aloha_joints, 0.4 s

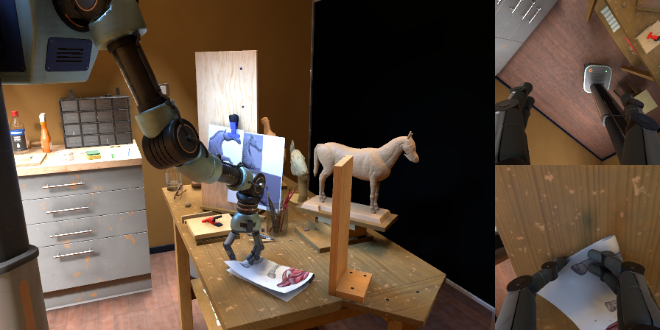R joints 1 20 62 26 -70 37, 359 -387 799, -7 7 -99, 66 -74 -10, 33, tips 0 -28 146, 12 23 146, -12 23 146. L joints 14 125 137 -55 76 -51, 313 328 1377, 0 0 -100, 0 -100 0, 126, tips 0 75 145, 12 -74 147, -12 -74 147. Torso joints 939. Camera -561 -846 1353, 87 42 -25, 43 -90 -1
[0.241, 2.184, 2.399, -0.962, 1.318, -0.898, 1.00, 0.000, 0.075, 0.145, 0.012, -0.074, 0.147, -0.012, -0.074, 0.147, 0.022, 0.349, 1.089, 0.451, -1.226, 0.638, 0.26, 0.000, -0.028, 0.146, 0.012, 0.023, 0.146, -0.012, 0.023, 0.146, 0.939]

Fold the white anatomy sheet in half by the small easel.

[0.232, 2.212, 2.398, -0.946, 1.297, -0.911, 1.00, 0.000, 0.075, 0.145, 0.012, -0.074, 0.147, -0.012, -0.074, 0.147, 0.036, 0.359, 1.047, 0.489, -1.220, 0.660, 0.32, 0.000, -0.026, 0.145, 0.012, 0.031, 0.148, -0.012, 0.031, 0.148, 0.939]
